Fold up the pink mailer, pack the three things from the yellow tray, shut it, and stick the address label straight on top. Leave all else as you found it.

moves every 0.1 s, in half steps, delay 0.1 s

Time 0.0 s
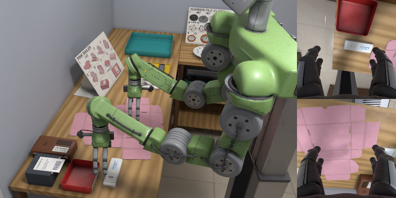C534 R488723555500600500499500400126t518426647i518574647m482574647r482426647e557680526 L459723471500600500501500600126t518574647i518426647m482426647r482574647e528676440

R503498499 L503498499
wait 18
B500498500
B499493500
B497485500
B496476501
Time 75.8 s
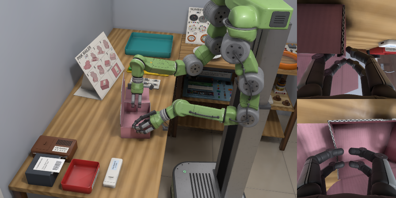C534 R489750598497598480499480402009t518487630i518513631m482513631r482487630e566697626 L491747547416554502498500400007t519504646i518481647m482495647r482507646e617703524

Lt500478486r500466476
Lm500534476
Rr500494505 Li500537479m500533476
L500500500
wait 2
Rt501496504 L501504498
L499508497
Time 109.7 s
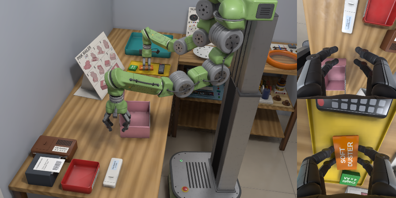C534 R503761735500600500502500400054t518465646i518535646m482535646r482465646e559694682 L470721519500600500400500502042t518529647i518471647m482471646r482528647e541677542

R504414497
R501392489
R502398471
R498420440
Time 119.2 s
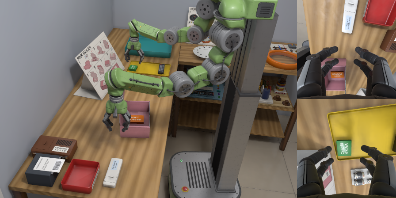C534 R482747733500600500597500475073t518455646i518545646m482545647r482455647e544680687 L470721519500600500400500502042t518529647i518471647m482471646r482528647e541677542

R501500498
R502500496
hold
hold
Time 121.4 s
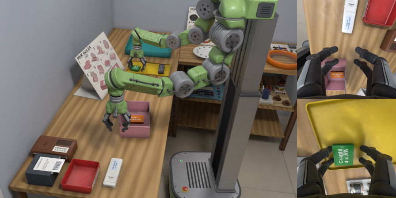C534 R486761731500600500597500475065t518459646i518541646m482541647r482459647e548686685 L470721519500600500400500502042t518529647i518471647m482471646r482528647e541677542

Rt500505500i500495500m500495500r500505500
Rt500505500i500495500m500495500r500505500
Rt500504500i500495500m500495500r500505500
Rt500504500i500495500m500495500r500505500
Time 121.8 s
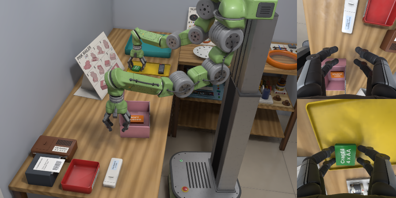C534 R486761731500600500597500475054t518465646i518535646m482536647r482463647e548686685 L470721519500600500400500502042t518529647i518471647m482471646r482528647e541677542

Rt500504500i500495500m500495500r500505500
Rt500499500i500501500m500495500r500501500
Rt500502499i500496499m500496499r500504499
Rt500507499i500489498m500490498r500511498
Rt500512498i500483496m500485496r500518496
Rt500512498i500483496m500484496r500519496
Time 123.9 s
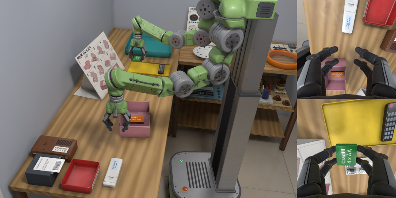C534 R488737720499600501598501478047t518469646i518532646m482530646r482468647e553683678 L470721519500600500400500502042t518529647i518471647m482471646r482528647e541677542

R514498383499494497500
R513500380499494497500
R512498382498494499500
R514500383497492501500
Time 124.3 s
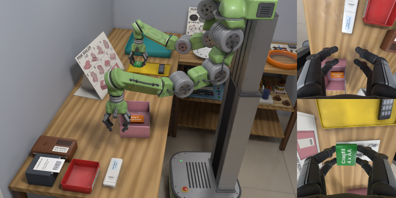C534 R489736700500600501598500481047t518469646i518532646m482530646r482468647e560686667 L470721518500600500400500502042t518529647i518471647m482471646r482528647e541677542

R515500386498492499500
R514500383498494499500
R512498382498494499500
R514498383497494501500
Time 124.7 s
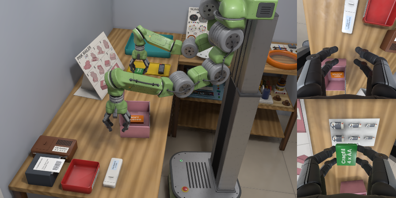C534 R492736673500600501599500487047t518469646i518532646m482530646r482468647e567688660 L470721518500600500400500502042t518529647i518471647m482471646r482528647e541677542

R513500385497494501500
R513500385498494499500
R512500384498494499500
R509498385498494499500
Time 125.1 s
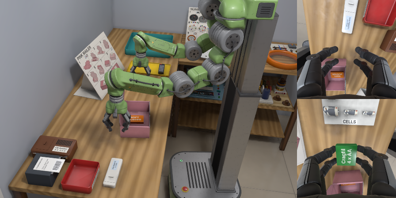C534 R494736652500600501600501490047t518469646i518532646m482530646r482468647e569689655 L470721518500600500400500502042t518529647i518471647m482471646r482528647e541677542

R504498385497494501500
R500500385
R498500384497496501500
R494498386
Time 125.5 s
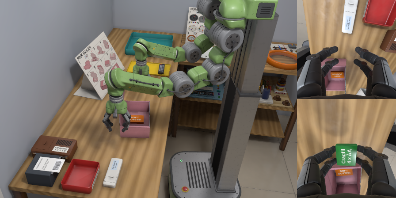C534 R494736625500600501600500494047t518469646i518532646m482530646r482468647e566690650 L470721518500600500400500502042t518529647i518471647m482471646r482528647e541677542

R491498384498498499500
R489498383498498499500
R491498384497496501500
R490498386e460476438 Le498502499
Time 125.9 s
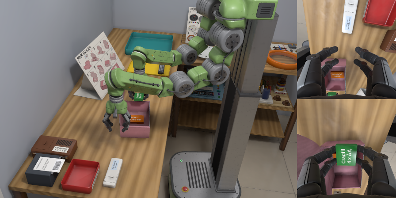C534 R493736602501600501600499496047t518469646i518532646m482530646r482468647e557688640 L470721518500600500400500502042t518529647i518471647m482471646r482528647e541677542

R490498386
R489502388497498501500
R491516402
R493536424499498502500
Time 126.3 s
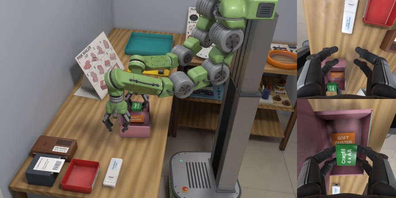C534 R490737578500600501600500498047t518469646i518532646m482530646r482468647e549683626 L470721518500600500400500502042t518529647i518471647m482471646r482528647e541678542

R496558460
R499572486
R501580503
R500576504
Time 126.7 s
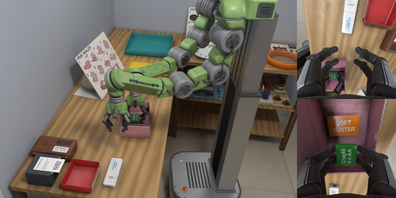C534 R489746567500600502600500499047t518469646i518532646m482530646r482468647e546682619 L470721518500600500400500502042t518529647i518471647m482471646r482528647e541678543

R500560504497500501500
R499538502
R501518503
hold
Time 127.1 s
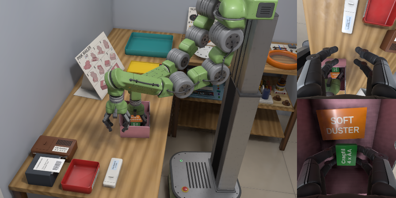C534 R489760568500600501600500499047t518469646i518532646m482530646r482468647e545685619 L470721518500600500400500502042t518529647i518471647m482471646r482528647e541678542

hold
hold
hold
R500500504
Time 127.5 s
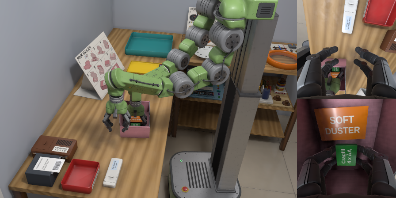C534 R489761568500600500600500499047t518469646i518532646m482530646r482468647e545685619 L470721518500600500400500502042t518529647i518471647m482471646r482528647e541678542

R501500507
hold
hold
hold
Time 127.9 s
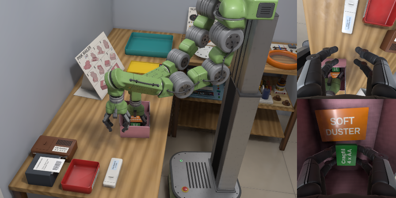C534 R489761568500600500600500499048t518468646i518532646m482531647r482467647e545685619 L470721518500600500400500502042t518529647i518471647m482471646r482528647e541678542

Rt500506499i500491499m500492499r500509499
Rt500499500i500499500m500499500r500501500
Ri500501500m500501500r500499500
Rt500498500i500501500m500501500r500498500
Rt500498500i500502500m500502500r500498500
Rt500497500i500503500m500503500r500497500
Rt500495500i500505500m500507500r500494500
Rt500496500m500508500r500494500
Rm500508500r500494500
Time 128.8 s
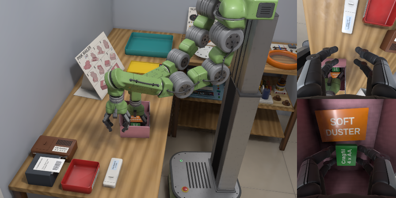C534 R489761568500600500600500499058t518463646i518537646m482535646r482463646e545685620 L470721518500600500400500502042t518529647i518471647m482471646r482528647e541678542

Rm500506500r500495500
hold
hold
R502478501
R502444501r500499500
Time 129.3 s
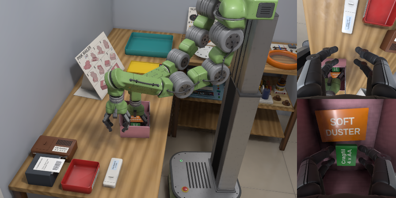C534 R489761568500600500600500499060t518462646i518538646m482541646r482459646e545685620 L470721518500600500400500502042t518529647i518471647m482471646r482528647e541678542

R502414501m500498500r500502500
R503406504m500497500r500503500
R504414518
R507430547
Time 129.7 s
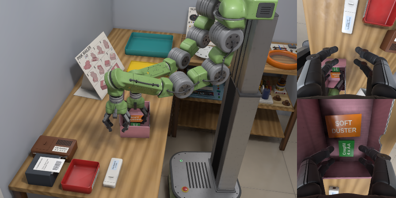C534 R489747568500600500600500499061t518462646i518538646m482541646r482459646e546684621 L470721518500600500400500502042t518529647i518471647m482471646r482528647e541678542

R508454579
R510476600
R511490612
R512494615
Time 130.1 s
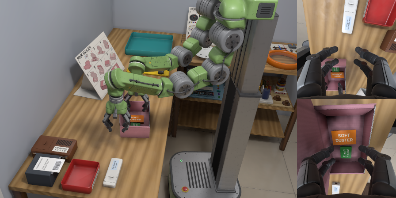C534 R490737582499600500600501499061t518462646i518538646m482539646r482461646e551685629 L470721518500600500400500502042t518529647i518471647m482471646r482528647e541678542

R509496616
R506496614
R497498614
R486498612503502499500
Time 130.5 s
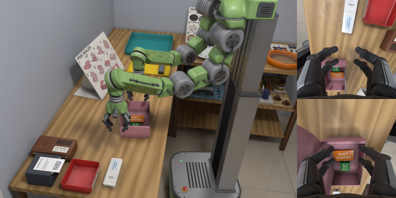C534 R492736604500600500600500499061t518462646i518538646m482539646r482461646e558689641 L470721518500600500400500502042t518529647i518471647m482471646r482528647e541678542

R479500613
R474498613
R477498612500502500500
R482498611
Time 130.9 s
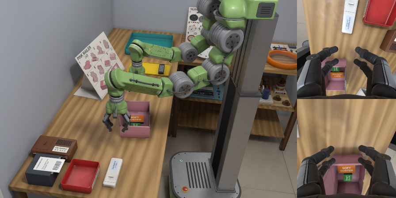C534 R488736627500600500600500498061t518462646i518538646m482539646r482461646e561689649 L470721518500600500400500502042t518529647i518471647m482471646r482528647e541678542

R490500613502502501500
R499500613
R509500611502502501500
R518498611
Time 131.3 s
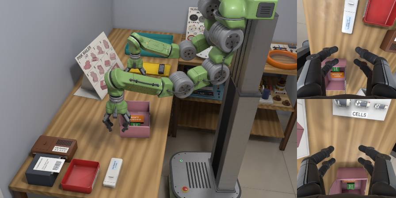C534 R486736647500600500600500497061t518462646i518538646m482539646r482461646e561688655 L470721518500600500400500502042t518529647i518471647m482471646r482528647e541678542

R523498610
R524498608503502499500
R524500608
R523500610
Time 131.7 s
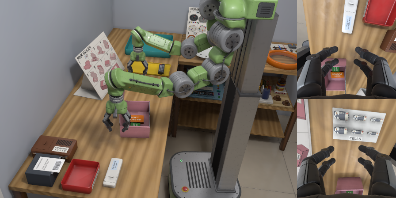C534 R489736669499600499600501496061t518462646i518538646m482539646r482461646e565688660 L470721518500600500400500502042t518529647i518471647m482471646r482528647e541678542

R526498609502502501500
R531498609
R537498606500504500500
R545498603
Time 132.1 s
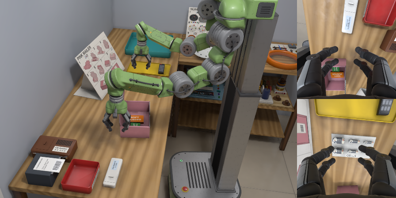C534 R495736694499600500600500495061t518462646i518538646m482539646r482461646e566687665 L470721518500600500400500502042t518529647i518471647m482471646r482528647e541678542

R555500597503502499500
R565500591503502499500
R575498580503504499500
R584498572
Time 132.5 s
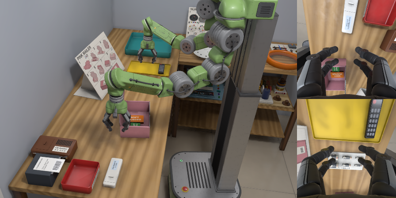C534 R504736712500600500600500493061t518462646i518538646m482539646r482461646e568686670 L470721519500600500400500502042t518529647i518471647m482471646r482528647e541678542

R591502564501504498500
R593510560
R578534550501504498500
R550568533
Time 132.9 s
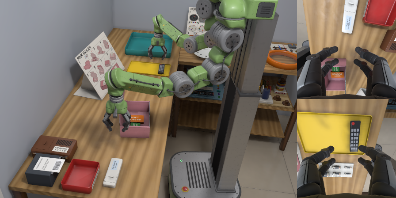C534 R524737728500600500600500490061t518462646i518538646m482539646r482461646e573686671 L470721519500600500400500502042t518529647i518471647m482471646r482528647e541678542

R524572515
R509542505
R502510501502500501500
hold
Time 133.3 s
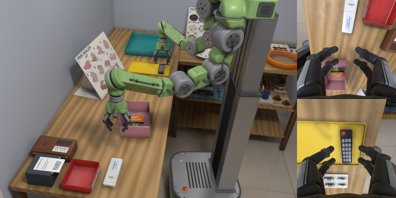C534 R530748733500600500599500489061t518462646i518538646m482539646r482461646e575690671 L470721519500600500400500502042t518529647i518471647m482471646r482528647e541678542

hold
R502530501t500505500i500495500m500495500r500505500
R501560503
R501568503t500505500i500495500m500495500r500505500
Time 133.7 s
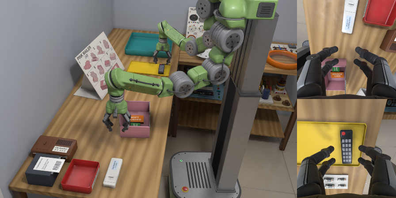C534 R530748733500600500599500489061t518462646i518538646m482539646r482461646e576691671 L470721519500600500400500502042t518529647i518471647m482471646r482528647e541678542

R501550503t500505500i500495500m500495500r500505500
R502526501t500505500i500495500m500495500r500505500
R503508499t500505500i500495500m500495500r500505500
Rt500505500i500495500m500495500r500505500
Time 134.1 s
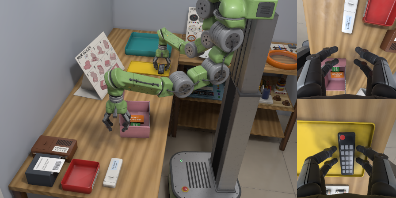C534 R530761733500600500599500489046t518469647i518532647m482532646r482468647e575694671 L470721519500600500400500502042t518529647i518471647m482471646r482528647e541678542

Rt500505500i500495500m500495500r500505500
Rt500505500i500495500m500495500r500505500
Rt500499500i500501500m500495500r500505500
Rt500501500i500498500m500499500r500501500
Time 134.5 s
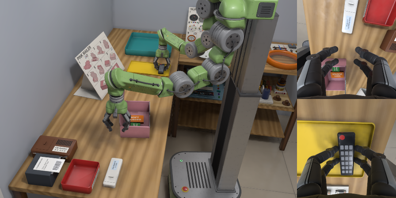C534 R530761733500600500599500489037t518474647i518527647m482527647r482473647e575694671 L470721519500600500400500502042t518529647i518471647m482471646r482528647e541678542

Rt500506498i500492498m500493498r500507498
Rt500511497i500485496m500487496r500513496
Rt500513496i500482495m500483495r500517495
R501500498
R502500496i500483495
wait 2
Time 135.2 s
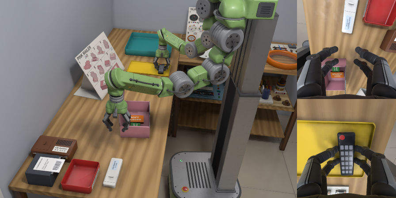C534 R530761733500600500599500489035t518475646i518526646m482526646r482475646e575694671 L470721519500600500400500502042t518529647i518471647m482471646r482528647e541678542

hold
R503458499
R501418498
R494394494
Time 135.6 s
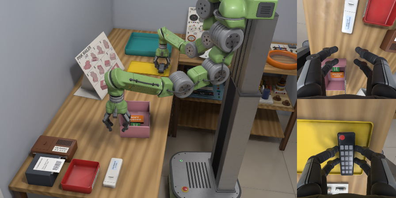C534 R530756733500600500599500489035t518475646i518526646m482526646r482475646e576693670 L470721519500600500400500502042t518529647i518471647m482471646r482528647e541678542

R485400481
R462416460500498500500
R443444441
R430470427498496499500
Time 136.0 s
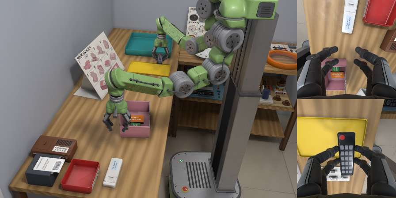C534 R527739729500600501599501489035t518475646i518526646m482526646r482475646e575688669 L470721519500600500400500502042t518529647i518471647m482471646r482528647e541678542

R427488421
R430498413498496499500
R439498406499496502500
R446498401
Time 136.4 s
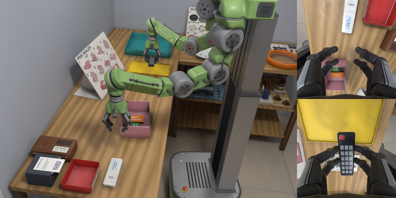C534 R510736711501600501600499492035t518475646i518526646m482526646r482475646e572687667 L470721519500600500400500502042t518529647i518471647m482471646r482528647e541678542

R455498397499498502500
R461498394
R467500392497498501500
R471500392497498501500
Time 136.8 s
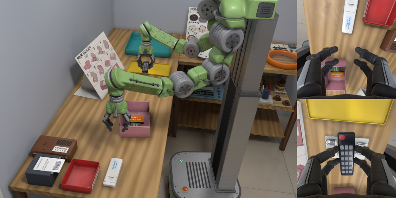C534 R501736690500600501600500494035t518475646i518526646m482526646r482475646e571688663 L470721519500600500400500502042t518529647i518471647m482471646r482528647e541678542

R471498392
R474498391499498502500
R474498391
R476500392497498501500
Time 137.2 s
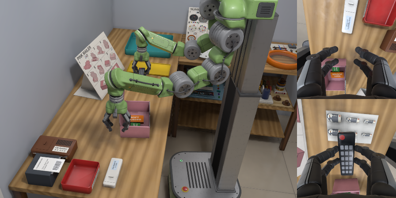C534 R495736670500600501600500495035t518475646i518526646m482526646r482475646e570689659 L470721518500600500400500502042t518529647i518471647m482471646r482528647e541678542

R477498390497498501500
R481498390
R488498390499498502500
R498500388
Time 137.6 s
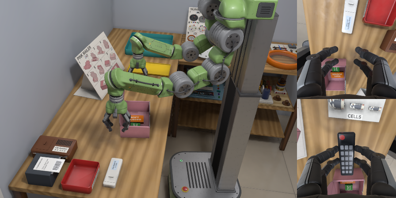C534 R490736648500600501600500496035t518475646i518526646m482526646r482475646e565690655 L470721518500600500400500502042t518529647i518471647m482471646r482528647e541678542

R507498388498496499500
R515498390
R519498392497498501500
R517500391
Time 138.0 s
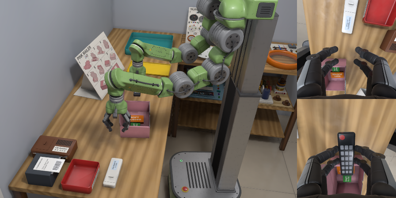C534 R490736625500600501600500498035t518475646i518526646m482526646r482475646e561690648 L470721518500600500400500502042t518529647i518471647m482471646r482528647e541678542

R513500389
R502500388
R494500391
R489504392
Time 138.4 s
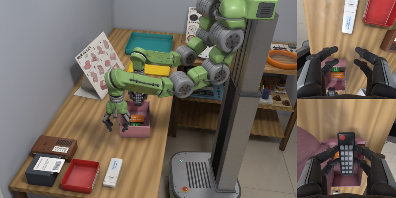C534 R492736602500600501600500498035t518475646i518526646m482526646r482475646e557690640 L470721518500600500400500502042t518529647i518471647m482471646r482528647e541678542

R489512401497498501500
R492536435
R496562469
R499578493
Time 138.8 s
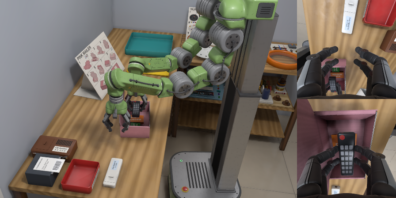C534 R489742581500600501600500499035t518475646i518526646m482526646r482475646e550687629 L470721518500600500400500502042t518529647i518471647m482471646r482528647e541678542

R499574502
R499558506
R499538506
R500518504
